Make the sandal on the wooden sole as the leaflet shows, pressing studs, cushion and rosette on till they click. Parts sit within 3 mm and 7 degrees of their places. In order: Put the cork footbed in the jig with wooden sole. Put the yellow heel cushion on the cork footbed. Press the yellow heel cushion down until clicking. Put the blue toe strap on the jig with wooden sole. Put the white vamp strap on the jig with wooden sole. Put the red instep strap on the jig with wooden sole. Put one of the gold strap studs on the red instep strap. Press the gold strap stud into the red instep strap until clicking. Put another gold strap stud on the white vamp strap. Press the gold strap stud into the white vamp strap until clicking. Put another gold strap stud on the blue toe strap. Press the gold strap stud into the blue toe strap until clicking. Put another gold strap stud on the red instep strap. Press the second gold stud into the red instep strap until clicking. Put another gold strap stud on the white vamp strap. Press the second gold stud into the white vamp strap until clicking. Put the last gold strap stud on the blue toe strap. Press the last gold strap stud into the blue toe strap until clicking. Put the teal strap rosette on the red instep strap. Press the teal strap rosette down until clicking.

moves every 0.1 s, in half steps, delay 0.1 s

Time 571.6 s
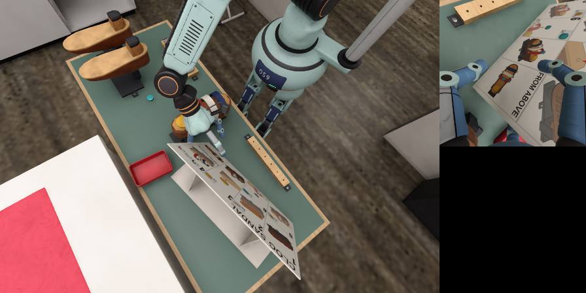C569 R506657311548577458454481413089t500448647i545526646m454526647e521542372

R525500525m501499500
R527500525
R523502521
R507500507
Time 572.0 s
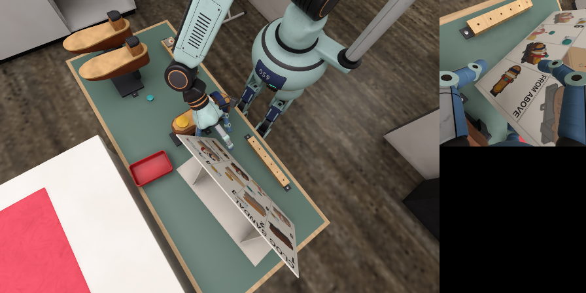C569 R512657316548577458454481413088t500448647i545526646m455526646e523538374

R487498496
R468490502
R454482516t500496500i504502500m496502500
R447474525
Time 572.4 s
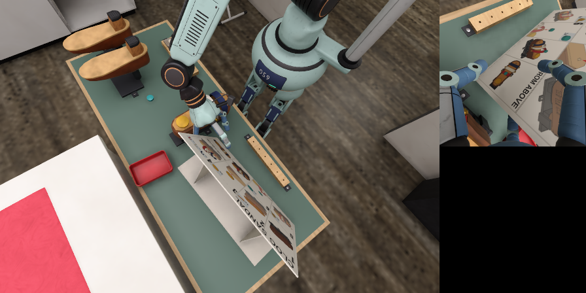C569 R506655317548577458454482413089t500447647i545526646m455526647e521539375

R445468525500496502500
R439448514499486510500
R434428503500478516500
R429414495501472522500
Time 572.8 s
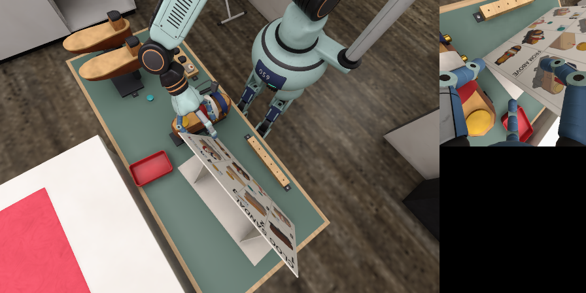C569 R493643321547580462463479409096t500444647i548528646m451528647e520537379

R427410494501468524500
R424408492499464524500
R426422492501466524500
R428450489501466524500
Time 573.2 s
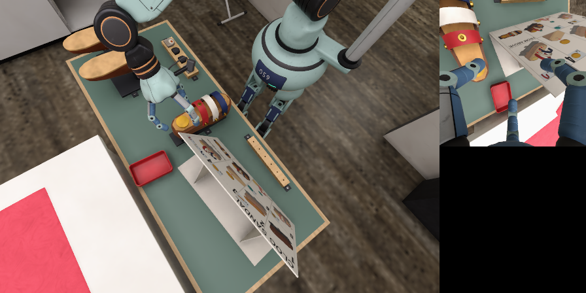C569 R476624319539588474492475404096t500444647i548528646m451528647e520537379

R432486491503466524500
R434528491505468524500
R436560490505470526500
R440586490505470526500
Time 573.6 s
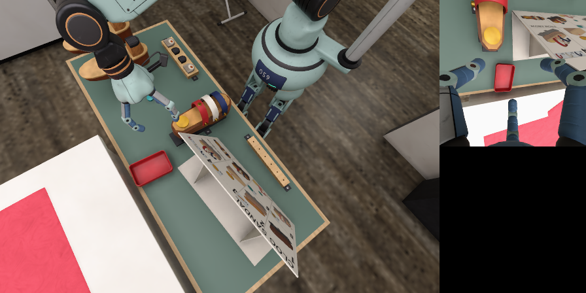C569 R461628318528595486520479404096t500444647i548528646m451528647e514548374

R442602492505470526500
R442608492507470525500
R440612492507468525500
R442608492505470526500
